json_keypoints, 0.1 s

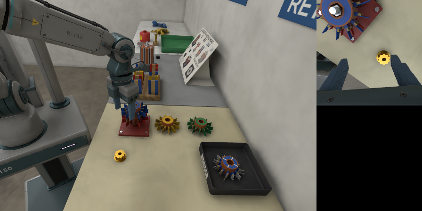R 264 341 165, -1 0 -100, 97 24 -1, 70. Base. Camera 717 172 551, -66 45 -60, 54 84 4
{"arm": {"points": [265.0, 341.1, 285.4, 220.7, 329.8, 165.7, 308.0, 351.4, 165.1]}, "base": [0.0, 0.0, 0.000]}

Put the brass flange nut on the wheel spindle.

{"arm": {"points": [292.7, 313.3, 249.0, 251.7, 293.2, 129.2, 332.6, 332.3, 128.7]}, "base": [-0.1, 0.1, 0.000]}
